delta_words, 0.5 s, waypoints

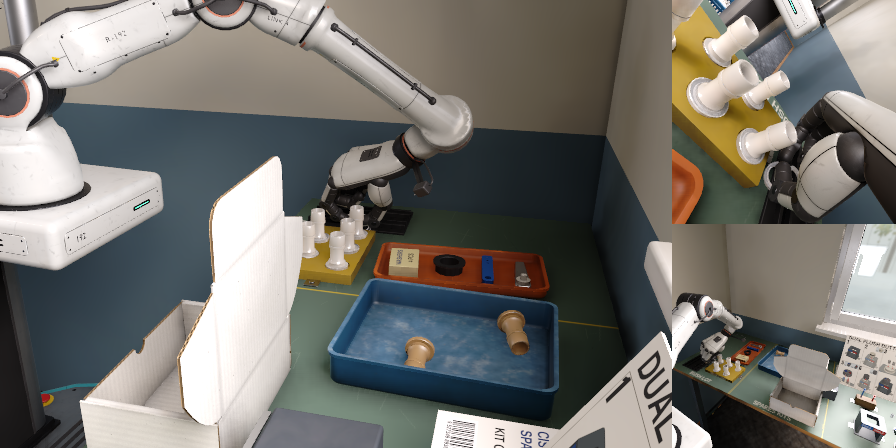R 34 464 1193, -7 91 40, -97 -16 19, 0, tips 25 56 155, 26 77 158, 9 62 105, -14 57 93, -30 56 85. Base. Camera 478, 0 36 93, 100 0 0

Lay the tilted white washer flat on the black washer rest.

R up 12t500503497i501496497m500499491r500500492l501501493
